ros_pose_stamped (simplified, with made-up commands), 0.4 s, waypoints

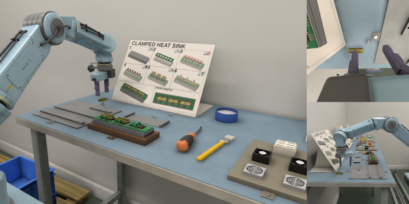R 686 153 53, 2 0 -100, -99 -14 -2, 54. Base. Camera -156 -639 335, 81 52 -28, 54 -84 2
pose: {position: {x: 0.6855, y: 0.1531, z: 0.0531}, orientation: {x: -0.756, y: 0.655, z: -0.007, w: 0.009}}
gripper: {position: 0.0544}
base: {forward: 0.0000, left: 0.0000, turn_left: 0.000}

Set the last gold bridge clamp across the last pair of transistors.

pose: {position: {x: 0.7130, y: 0.1833, z: 0.0452}, orientation: {x: -0.699, y: 0.715, z: -0.009, w: 0.014}}
base: {forward: 0.0000, left: -0.0001, turn_left: 0.000}
